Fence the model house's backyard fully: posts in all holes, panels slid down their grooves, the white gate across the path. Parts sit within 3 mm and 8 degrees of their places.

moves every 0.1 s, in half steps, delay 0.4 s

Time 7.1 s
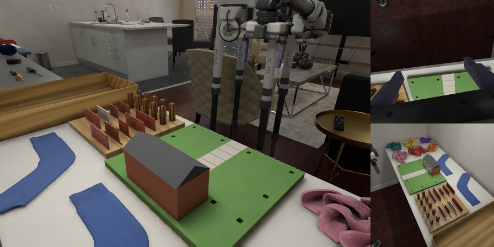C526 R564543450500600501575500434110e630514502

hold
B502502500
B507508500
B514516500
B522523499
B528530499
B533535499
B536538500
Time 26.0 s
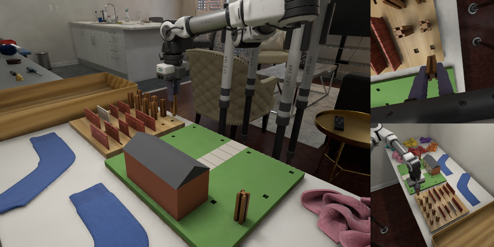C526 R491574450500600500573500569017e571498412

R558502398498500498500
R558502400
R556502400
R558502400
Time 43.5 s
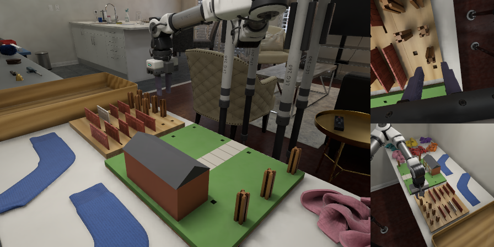C526 R479574465501600499573500569032e549494414

R500512498
R500524498
R500534500
R500538500
R500532500500502502500
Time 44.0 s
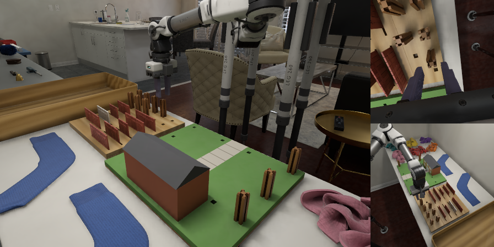C526 R478576465501600499573500569032e548494414

R500520500
R500510502
R500504500
hold
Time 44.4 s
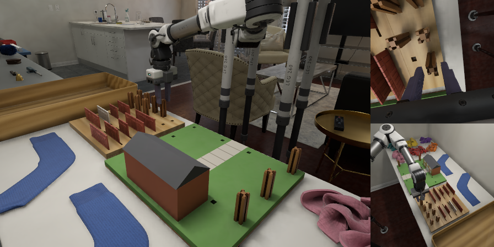C526 R479583465501600499573500569032e547497413

R500498500500500500468
R500498500
hold
hold
hold
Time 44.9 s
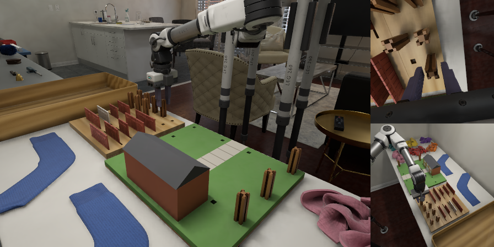C526 R478585465500600499573501568032e546499412

hold
R500498500
R500484500
R500466498
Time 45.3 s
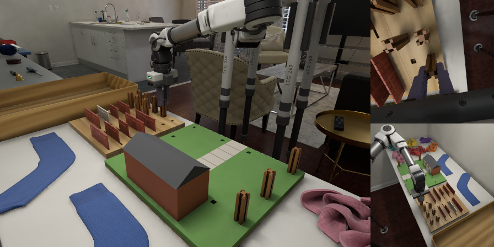C526 R478585465500600499573501568018e546499413

R505446489
R513434473
R525440442
R536458415
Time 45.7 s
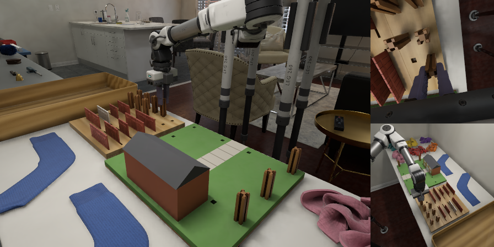C526 R478582465500600499573501568017e547498413

R544478400
R546492397
R546502395
R546506395
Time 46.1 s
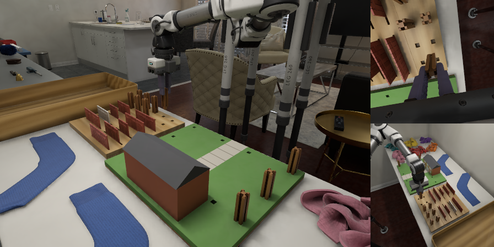C526 R482570457500600500573501568017e556493413

R544508396
R544506396
R546506395
R546506395498498500500
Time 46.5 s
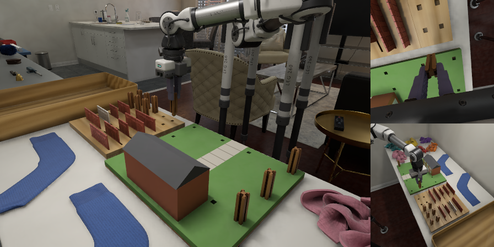C526 R492569435500600500573500568017e576494414

R546506395
R546506395
R546508395
R544508396
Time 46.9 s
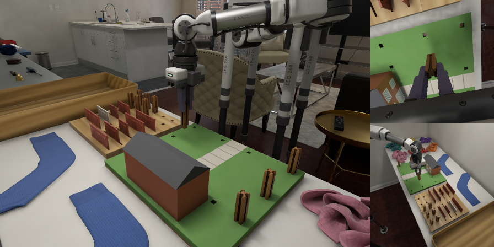C526 R502570413500600500573500568017e590498416

R544506394
R544506394
R542508394
R536510393498500498500
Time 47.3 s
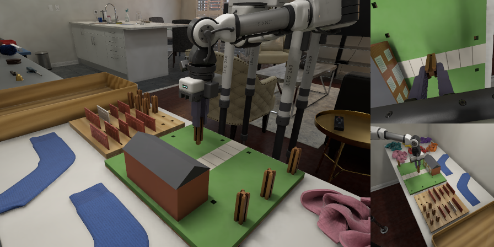C526 R512571391500600500573500569017e597501418

R524514394
R511518401
R491520420
R474520443
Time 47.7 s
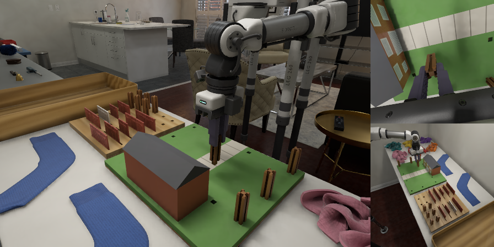C526 R521573369500600500573500569017e597505418

R469516470
R473510487
hold
hold
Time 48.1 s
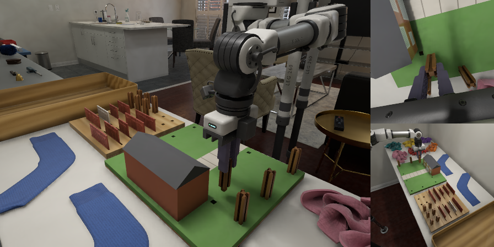C526 R523576351501600500573499569017e589510413

hold
R498500500
R496502502
R496506502502500500500
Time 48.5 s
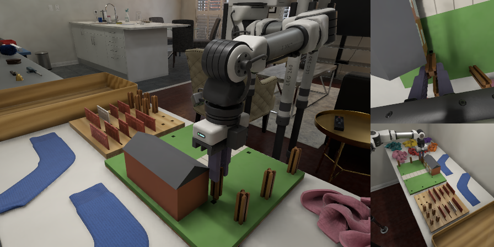C526 R518578348501600499573500569017e582512411

R496506502
R496506502
R498508502
R500510500
R500512500
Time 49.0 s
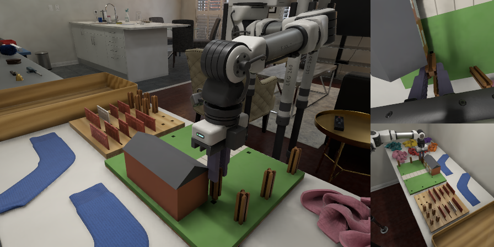C526 R518579348501600500573500569017e582512411

R500512500
R500510500
R500510500
R500512500
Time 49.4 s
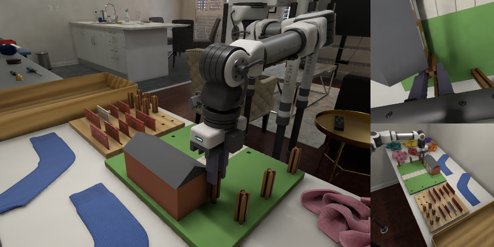C526 R517581348501600500573499569017e581513411

R500512500
hold
hold
R500500500
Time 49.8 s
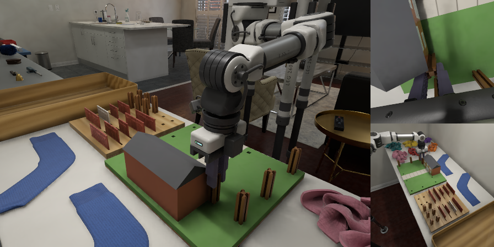C526 R517583348501600500573499569017e581514411

hold
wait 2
R500500500500500500515
hold
hold
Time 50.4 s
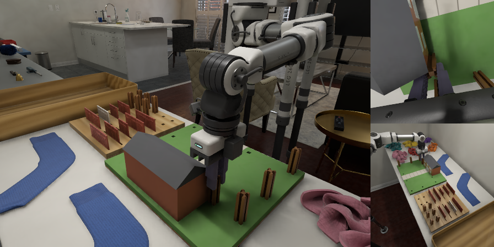C526 R517584348501600500573499569017e581515411

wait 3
R500494500
R500482500
R502462500
R506442503
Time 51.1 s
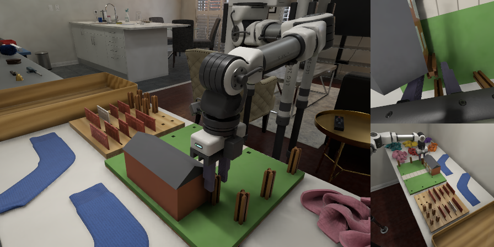C526 R517584348501600500573499569032e581515411

R511434505
R519446510
R518464522
R503480543
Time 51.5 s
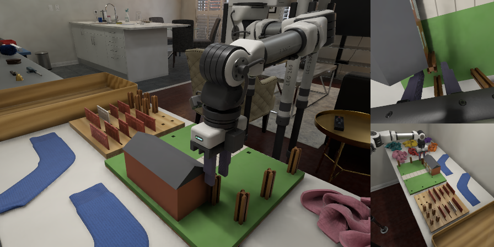C526 R518578348501600500573499569032e581513411

R483488564
R464496586
R453498597
R448500603
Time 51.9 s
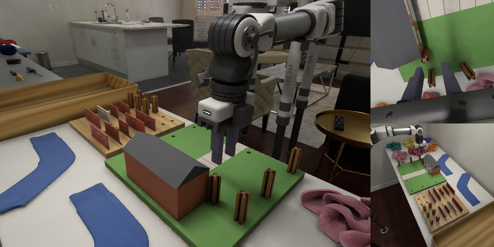C526 R521568352501600500573500569032e586507413

R446502603
R446504603
R448504601
R448504601
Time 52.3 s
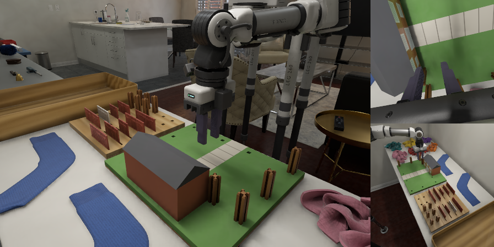C526 R514567367501600500573499569032e590503415

R446504601
R446504603
R448502603
R448502601
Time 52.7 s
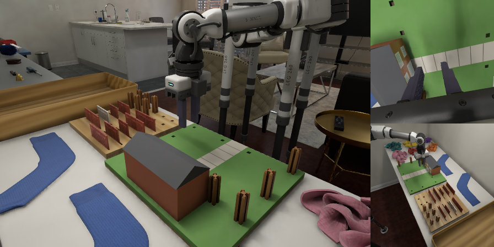C526 R502568391501600500573500569032e588500415

R446502601
R446504601
R448504601
R448504601
